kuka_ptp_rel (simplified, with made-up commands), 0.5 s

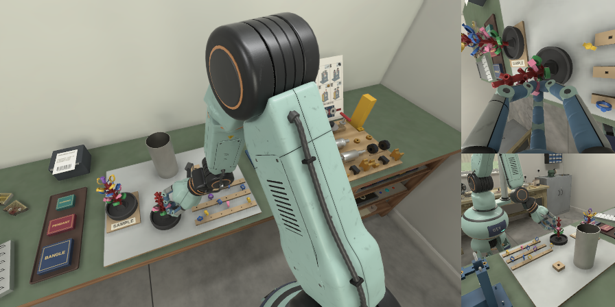R joints 2 27 130 108 35 41, 446 116 103, 40 52 -75, -69 -37 -62, 0, tips 0 -8 146, 6 4 146, -5 3 146. Torso joints 285. Base. Camera 36 163 736, 56 -40 -73, -58 -82 0

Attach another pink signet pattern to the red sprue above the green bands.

PTP_REL {A1 -0.97, A2 1.00, A3 -0.69, A4 2.00, A5 -1.26, A6 -0.73}
